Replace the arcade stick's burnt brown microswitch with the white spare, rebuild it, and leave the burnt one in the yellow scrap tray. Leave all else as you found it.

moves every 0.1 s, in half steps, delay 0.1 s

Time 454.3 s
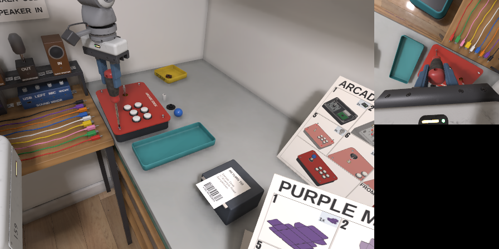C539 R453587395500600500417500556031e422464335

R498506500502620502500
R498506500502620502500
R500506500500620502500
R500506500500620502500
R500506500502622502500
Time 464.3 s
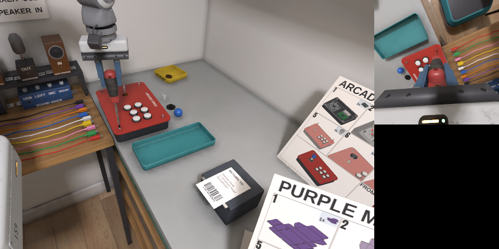C539 R453587394500600500400501491031e422463334

R498502500500616502500
R500502500500616502500
R500502500500616502500
R500502500500616502500
R500502500500616502500
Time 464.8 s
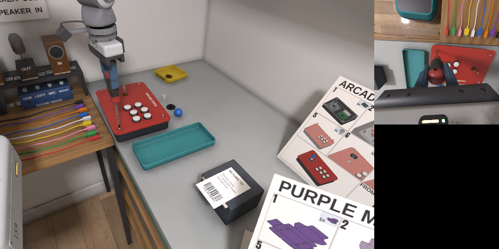C539 R453587395501600500446500584031e422464335

R500502500502616502500
R500502500502616502500
R500502500502616502500
R500502502500616502500
R500502502500616502500
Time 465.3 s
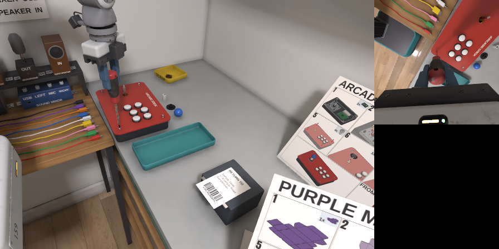C539 R453587395500600500549500587031e422464335

R500502500502616500500
R500502500502616500500
R500502500502616502500
R500502500500608502500
R500502500500568500500
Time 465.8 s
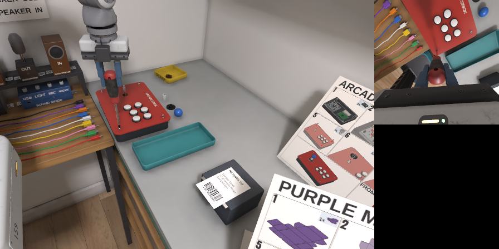C539 R453587395500600500600500499031e422464335

R500502500500524500500
R500502500500504500500
hold
hold
R500494500
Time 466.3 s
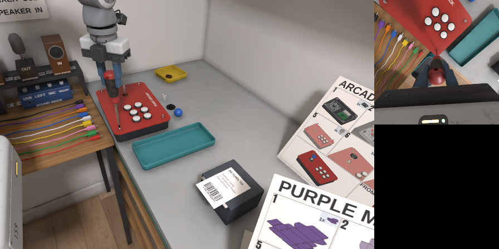C539 R453587395500600500598500478031e422464335

R500488500500490500500
R500488500500450500500
R498494500500408500500
R498498502500388500500
R500500500500386500500
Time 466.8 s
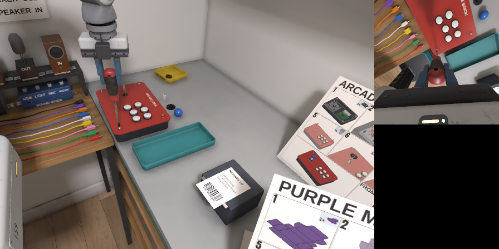C539 R453585395500600500599500514031e422463334

R500500500500386498500
R500500500500384498500
R498498500500384500500
R498498498500384500500
R500498498500384500500
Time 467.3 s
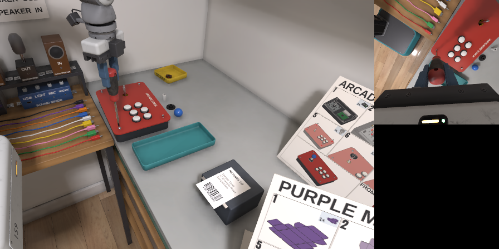C539 R453585395500600500525500597031e421463334

R500500498498384498500
R500500500498384498500
R500500500500384500500
R500500500500384500500
R500500498500384500500
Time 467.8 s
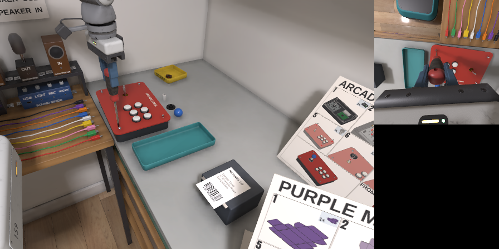C539 R453585395500600500426500567031e421463334

R500498498500384498500
R500498500500384498500
R500498500500384498500
R500500500498384500500
R500500500498384500500
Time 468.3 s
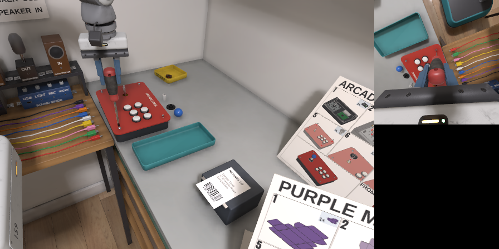C539 R453585394500600500406500466031e421463333

R500500500500384498500
R500498500502384498500
R500500500500392500500
R502506500500432500500
R502512500500484500500
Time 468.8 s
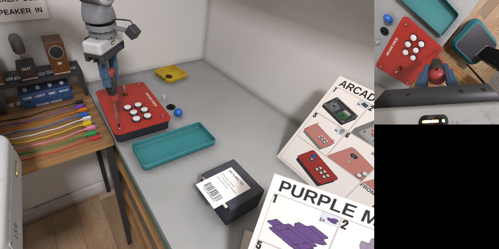C539 R453586394500600500479500402031e421463334

R500508498500544500500
R498504498500590500500
R498502500500612500500
R500502500500616502500
R500502500500616502500
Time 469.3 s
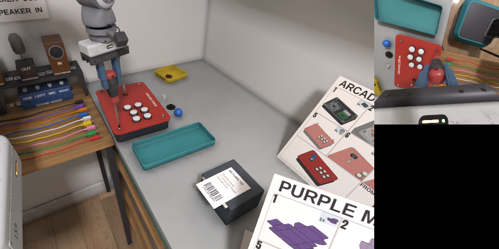C539 R453587394501600500426501433031e422463334

R500502500500616502500
R498502500500618502500
R498502500500618502500
R498502500500616502500
R500502500500616502500
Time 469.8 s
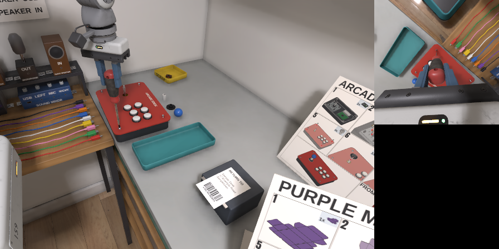C539 R453587395501600500406501534031e422464334

R500502500500616502500
R500502500502616502500
R498502500502616502500
R498502500502616502500
R500502500502616502500
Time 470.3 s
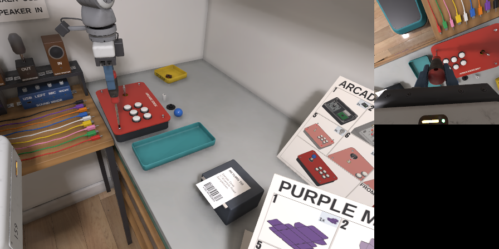C539 R453587395501600500475500597031e422464335

R500502502502616502500
R500502502502616502500
R500502502502616502500
R500502500502616502500
R500502500502616502500
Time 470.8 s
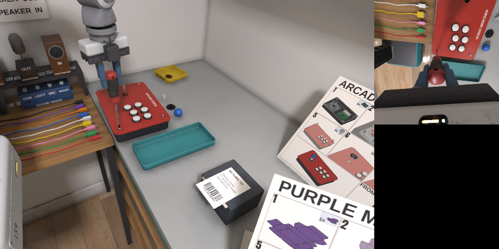C539 R453587395501600500574500567031e422464335

R500502500502616502500
R500502500502608502500
R500502500500568500500
R500502502500526500500
hold
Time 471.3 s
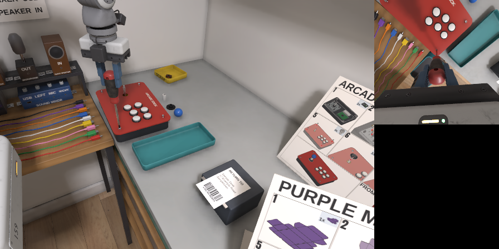C539 R453587395500600500598500479031e422464335

hold
R500494500
R500488500500490500500
R500488500500450500500
R500494500500408500500
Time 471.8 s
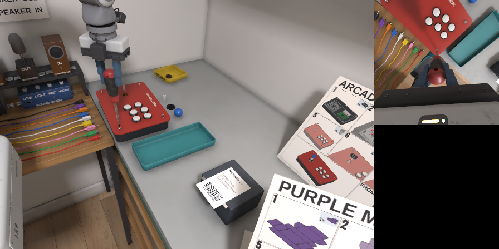C539 R453586395500600500599500485031e422463334

R500498500500388500500
R500500500500384500500
R498500500500384500500
R498500500500384500500
R498500500500384498500
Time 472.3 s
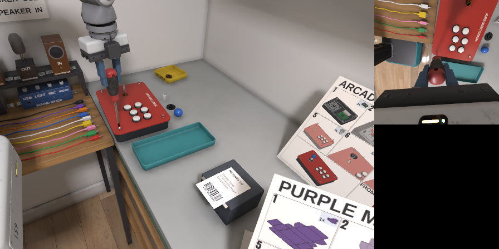C539 R453586395500600500563500578031e422463334

R500498498500386498500
R500498498500384500500
R500500498498384500500
R500500500498384498500
R498498500500384498500
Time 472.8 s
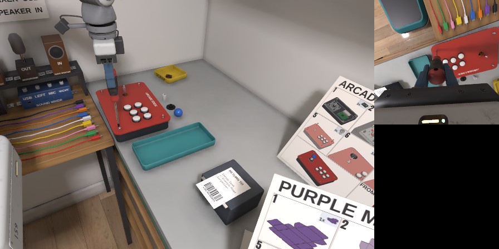C539 R453586394500600500461500592031e422463334

R498498498500384500500
R500500498500384500500
R502500500500384500500
R502500500498384498500
R500498498500384498500
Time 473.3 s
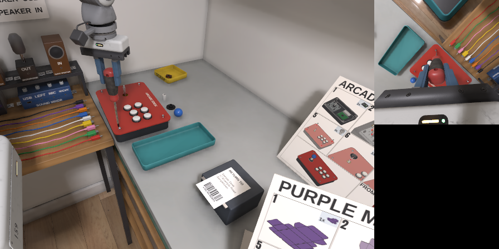C539 R453586394500600500400500509031e421463334

R500498500500384500500
R502498500500384500500
R502500500500384498500
R500500500500384498500
R498500500500392498500
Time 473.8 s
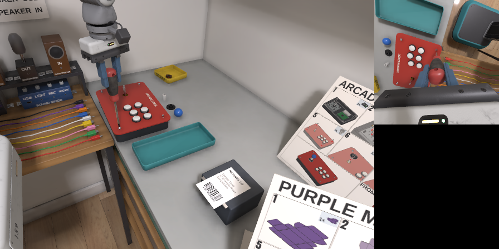C539 R453586394500600500446500416031e422463334

R500506500500432500500
R500512500500484500500
R500510500500544500500
R500504498500592500500
R500502498500612502500
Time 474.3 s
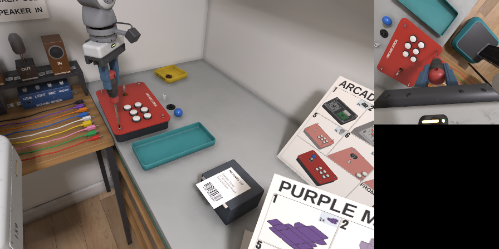C539 R453587394500600501461501408031e422463334

R500502498500616502500
R498502500498616502500
R498502500498616502500
R498502500500616502500
R498502498500616502500
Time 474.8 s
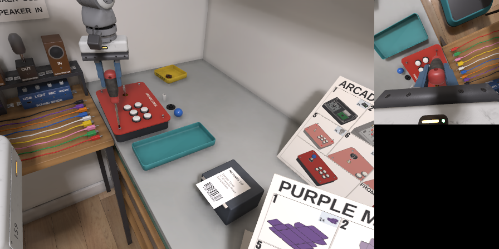C539 R453587394501600500400501491031e422464335

R498502500500616502500
R498502500500616502500
R500502500500616502500
R500502500500616504500
R500502500502616502500
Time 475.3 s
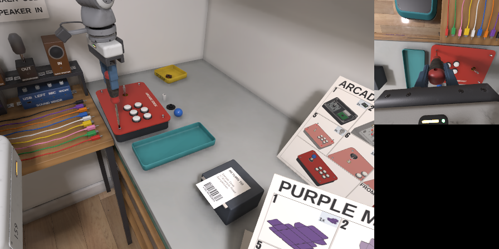C539 R453587395501600500446500584031e422464335

R498502500502616502500
R498502502502616502500
R500502502500616502500
R500502502502616502500
R500502500502616502500
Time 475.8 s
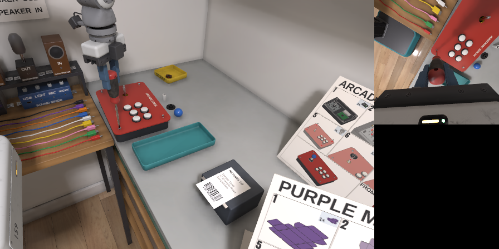C539 R453587395501600499549500587031e422464335

R500502500502616502500
R502502500502616502500
R500502500502616502500
R500502500502608500500
R500502502500568500500
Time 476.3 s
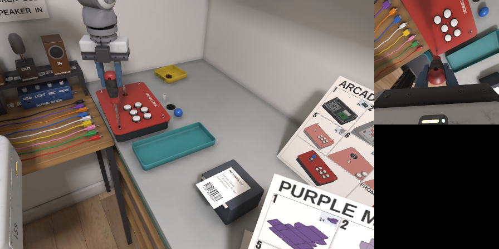C539 R453587395500600500600500498031e422464335

hold
R500502500500504500500
hold
hold
R500494500
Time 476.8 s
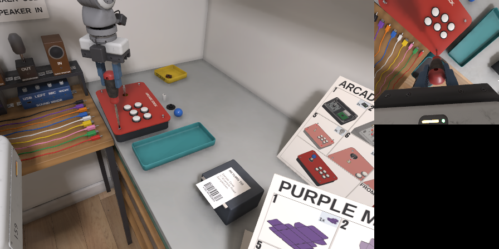C539 R453587395500600500598500478031e422464335

R500488500500490500500
R500488500500450500500
R500494500500408500500
R500498502500388500500
R498500500500384500500
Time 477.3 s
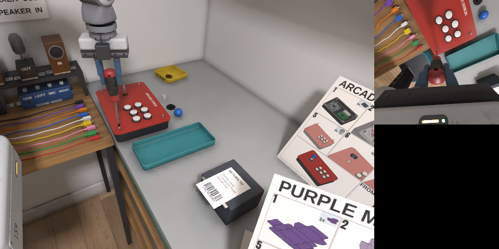C539 R453586395500600500597500524031e422463334

R498500500500384500500
R498498500500384500500
R500498500500384498500
R500500498500384498500
R500500498500384500500
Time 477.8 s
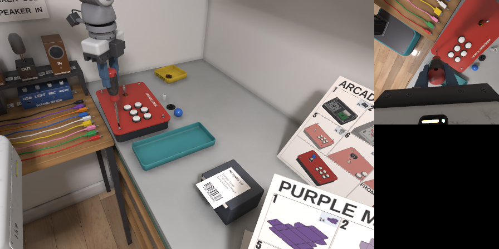C539 R453586395500600500535500594031e421463334

R500500498498386500500
R500498498498386498500
R498498500500384498500
R498498500500384500500
R500500498500384500500
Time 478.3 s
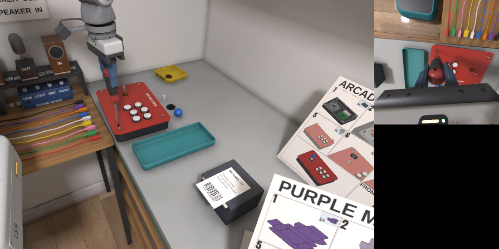C539 R452586394500600500426500567031e421463334

R502500498500384500500
R502500498500384498500
R500500500500384498500
R500498500498384498500
R500498500498384498500
